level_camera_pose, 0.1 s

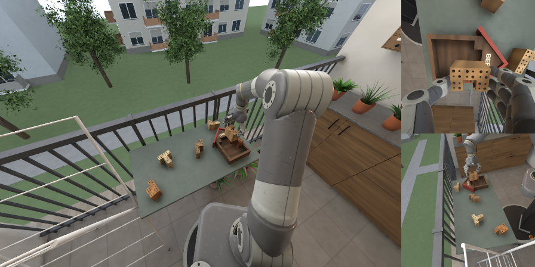R 220 644 587, 0 100 0, -45 0 89, 77, tips 0 -48 177, 30 52 179, 0 53 178, -30 58 178. Base. Camera 806, 0 76 65, 100 0 0
R555661397500600500455500589077t500500500i500500500m500500500r500500500 B500500500

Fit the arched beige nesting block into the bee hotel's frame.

R555662397500600500456500590062t500520497i500486499m500486499
